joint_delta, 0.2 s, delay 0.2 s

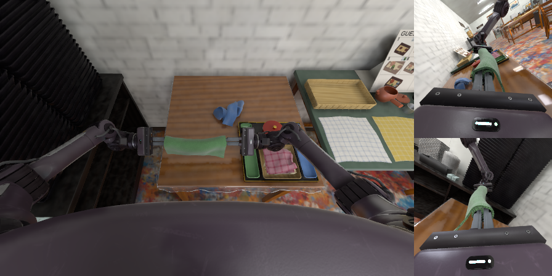R joints 23 34 -38 66 -69 46 141, 443 -65 848, 0 100 0, 82 0 57, 3. L joints 34 46 -59 62 -62 66 142, 443 155 847, -1 -100 0, -82 1 -57, 3. Torso joints 739. Base. Head 0 60. Camera 122 1 1433, 50 0 -87, 0 -100 0

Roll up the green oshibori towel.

R532485470448494485507501 L522479475458498482512501 B500500500
